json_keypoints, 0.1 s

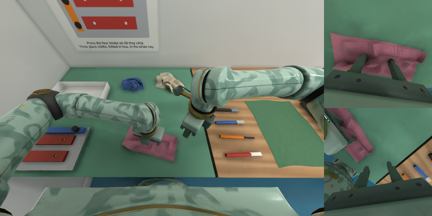R 333 -103 922, 0 1 -100, 82 -57 -1, 50. L 326 50 813, 0 0 -100, -28 -96 0, 63. Base. Head 0 55. Camera 167 0 1292, 57 0 -82, 0 -100 0
{"right": {"points": [333.8, -104.7, 1042.3, 304.7, -83.2, 922.7, 362.0, -123.2, 922.0]}, "left": {"points": [326.2, 50.0, 933.5, 314.4, 10.3, 813.5, 337.9, 89.5, 813.4]}, "base": [0.0, 0.0, 0.000], "head": [-0.001, 0.960]}

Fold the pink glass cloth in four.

{"right": {"points": [334.3, -104.6, 1042.1, 305.1, -83.1, 922.5, 362.5, -123.1, 921.8]}, "left": {"points": [325.8, 49.6, 931.0, 314.2, 11.5, 811.0, 336.9, 87.9, 811.0]}, "base": [0.0, 0.1, 0.000], "head": [-0.004, 0.961]}
